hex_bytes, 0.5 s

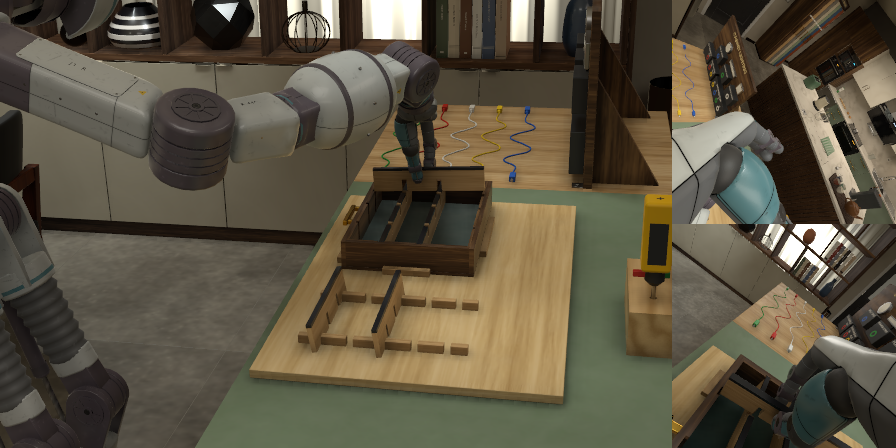R 129 696 1937, 8 100 1, 24 -3 97, 3, tips 22 46 153, 30 69 155, 6 69 154. L 67 151 1801, 64 21 -74, -63 -40 -66, 119, tips 21 14 152, 30 -130 154, 6 -130 154. Camera 807, -1 38 92, 100 3 0

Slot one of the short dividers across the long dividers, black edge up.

81F80585B80B8407FFFFD8008008008008008008008008008007FF7FF800800800000800800800800800800800800800
